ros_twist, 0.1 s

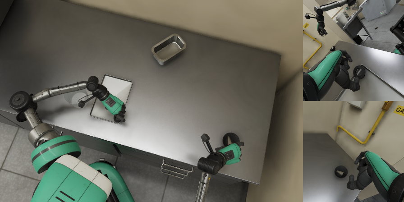R 727 -111 183, 27 23 -93, 94 -26 21, 25, tips 16 19 107, 16 74 108, 6 44 74, -10 40 66, -21 39 60. L 377 283 41, 10 -21 -97, -31 92 -24, 37, tips 15 -11 113, 15 -82 113, 6 -44 74, -10 -41 66, -21 -39 60. Camera 324 -158 1481, 16 28 -95, 87 -48 0

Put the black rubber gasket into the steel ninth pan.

right_twist: {linear: {x: 0.000, y: 0.000, z: 0.000}, angular: {x: 0.00, y: 0.00, z: 0.00}}
right_gripper: {position: 0.025}
right_thumb: {thumb_x: 0.000, thumb_y: 0.000, thumb_z: 0.000}
right_index: {index_x: 0.000, index_y: 0.000, index_z: 0.000}
right_middle: {middle_x: 0.000, middle_y: 0.000, middle_z: 0.000}
right_ring: {ring_x: 0.000, ring_y: 0.000, ring_z: 0.000}
right_little: {little_x: 0.000, little_y: 0.000, little_z: 0.000}
left_twist: {linear: {x: 0.005, y: -0.003, z: -0.014}, angular: {x: 0.10, y: -0.08, z: -0.38}}
left_gripper: {position: 0.037}
left_thumb: {thumb_x: 0.000, thumb_y: 0.000, thumb_z: 0.000}
left_index: {index_x: 0.000, index_y: 0.000, index_z: 0.000}
left_middle: {middle_x: 0.000, middle_y: 0.000, middle_z: 0.000}
left_ring: {ring_x: 0.000, ring_y: 0.000, ring_z: 0.000}
left_little: {little_x: 0.000, little_y: 0.000, little_z: 0.000}
